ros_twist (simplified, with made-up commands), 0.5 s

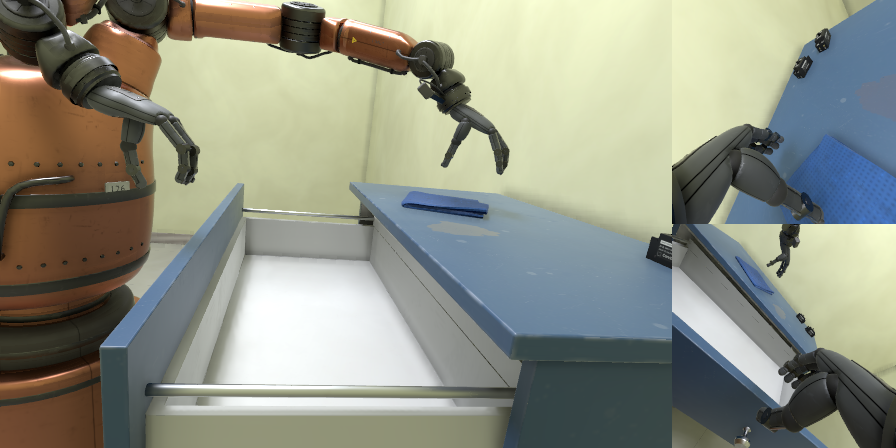R 399 19 251, 16 13 -98, 78 60 21, 47, tips 13 10 104, 18 70 105, 3 69 105, -10 69 102. L 610 517 287, 1 -1 -100, -96 -27 -1, 81, tips 13 10 103, 17 -89 104, 3 -90 105, -10 -90 103. Camera 877 -247 330, -59 78 -23, 78 62 10

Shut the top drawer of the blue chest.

right_twist: {linear: {x: -0.053, y: -0.003, z: -0.185}, angular: {x: 0.18, y: -0.23, z: 0.21}}
right_gripper: {position: 0.031}
right_thumb: {thumb_x: 0.000, thumb_y: 0.011, thumb_z: 0.000}
right_index: {index_x: 0.000, index_y: -0.016, index_z: 0.000}
right_middle: {middle_x: 0.000, middle_y: -0.015, middle_z: 0.000}
right_ring: {ring_x: 0.000, ring_y: -0.015, ring_z: 0.000}
left_twist: {linear: {x: -0.166, y: -0.047, z: 0.106}, angular: {x: 0.00, y: 0.00, z: 0.00}}
left_gripper: {position: 0.081}
left_thumb: {thumb_x: 0.000, thumb_y: 0.000, thumb_z: 0.000}
left_index: {index_x: 0.000, index_y: 0.000, index_z: 0.000}
left_middle: {middle_x: 0.000, middle_y: 0.000, middle_z: 0.000}
left_ring: {ring_x: 0.000, ring_y: 0.000, ring_z: 0.000}
